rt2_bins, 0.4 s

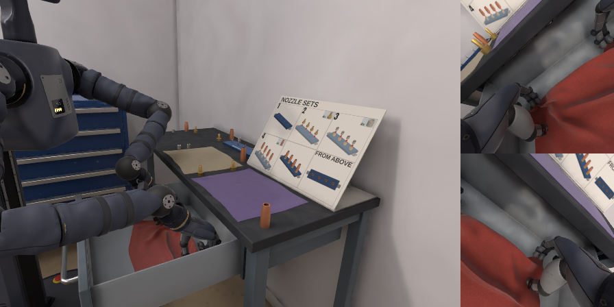R 513 -221 666, 0 0 -100, 93 38 0, 45, tips 15 17 124, 24 77 126, 7 77 125, -10 40 66, -21 39 60. L 410 -28 666, 0 0 -100, -93 -37 0, 43, tips 15 -18 124, 23 -77 125, 6 -76 125, -10 -41 65, -21 -40 59. Base. Camera 496 -831 1147, 15 94 -30, 99 -14 3

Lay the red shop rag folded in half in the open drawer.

0 128 128 130 128 128 128 134 128 128 128 128 128 128 128 128 128 128 128 128 128 128 128 128 128 130 128 128 128 132 128 128 128 128 128 128 128 126 128 128 128 129 128 128 128 128 128 128
